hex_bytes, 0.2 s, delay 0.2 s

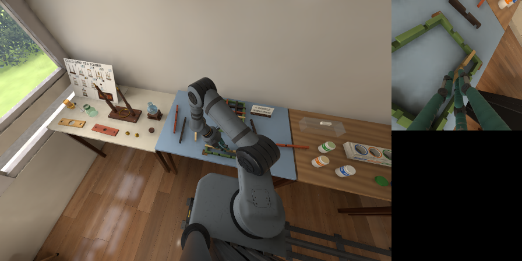R 192 848 365, 62 77 -15, 76 -63 -17, 14. Base. Camera 876, 0 86 51, 100 0 0

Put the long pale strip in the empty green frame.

7FE80080680A7FE7FFC53800800800
